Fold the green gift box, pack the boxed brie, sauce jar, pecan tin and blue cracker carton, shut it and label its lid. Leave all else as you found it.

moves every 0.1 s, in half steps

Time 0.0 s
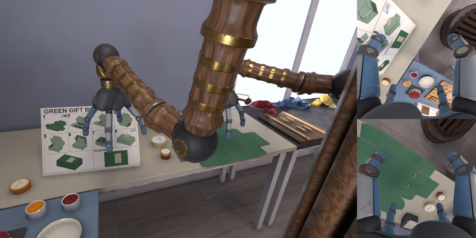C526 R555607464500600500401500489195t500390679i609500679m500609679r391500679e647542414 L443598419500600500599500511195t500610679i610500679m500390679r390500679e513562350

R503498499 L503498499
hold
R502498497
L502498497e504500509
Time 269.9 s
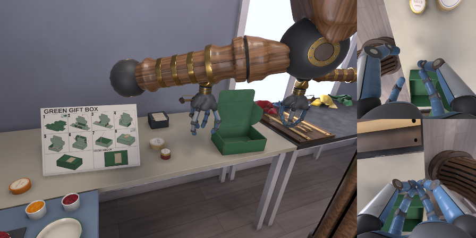C526 R661623501500600500448500415006t500487679i513500679m500513679r487500679e762543478 L535615470499600501415499553060t500516679i570500679m500436679r479500679e467537391

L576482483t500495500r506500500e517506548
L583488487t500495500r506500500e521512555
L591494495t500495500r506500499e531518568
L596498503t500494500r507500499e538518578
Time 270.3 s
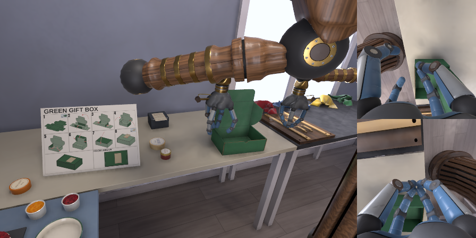C526 R661623501500600500448500415006t500487679i513500679m500513679r487500679e762543478 L554613468499600500415499553054t500510679i570500679m500436679r485500680e472539404

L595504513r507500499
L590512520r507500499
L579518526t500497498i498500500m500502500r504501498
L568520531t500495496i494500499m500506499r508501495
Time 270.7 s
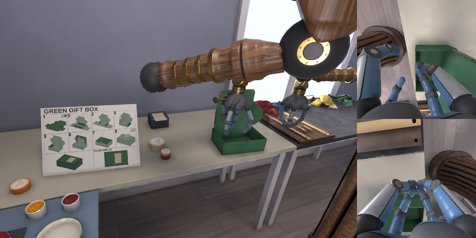C526 R661623501500600500448500415006t500487679i513500679m500513679r487500679e762543478 L574615472499600499415499553052t500508680i570500679m500436679r488498681e484544422

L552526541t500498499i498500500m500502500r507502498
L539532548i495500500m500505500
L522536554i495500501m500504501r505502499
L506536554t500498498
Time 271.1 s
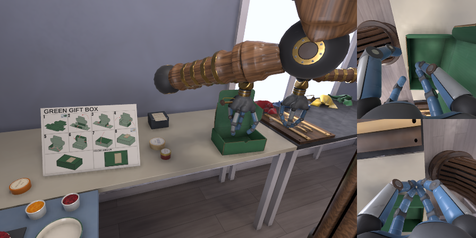C526 R661623501500600500448500415006t500487679i513500679m500513679r487500679e762543478 L583622484499600499415499553047t500509681i565500679m500442679r488499682e494548432

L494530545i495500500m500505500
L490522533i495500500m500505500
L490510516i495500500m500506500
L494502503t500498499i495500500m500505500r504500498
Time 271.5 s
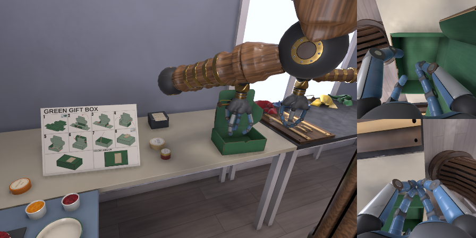C526 R661623501500600500448500415006t500487679i513500679m500513679r487500679e762543478 L582628491499600499415500553042t500509680i559500679m500447679r488498681e496550434

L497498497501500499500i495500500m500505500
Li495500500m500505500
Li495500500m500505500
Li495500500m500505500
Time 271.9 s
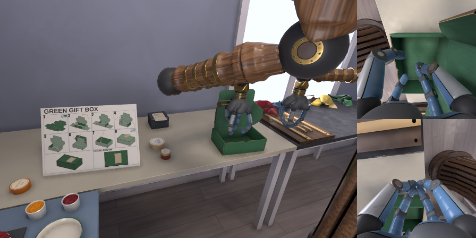C526 R661623501500600500448500415006t500487679i513500679m500513679r487500679e763543478 L582628491500600499415500553036t500509680i553500679m500453679r488498682e496550433

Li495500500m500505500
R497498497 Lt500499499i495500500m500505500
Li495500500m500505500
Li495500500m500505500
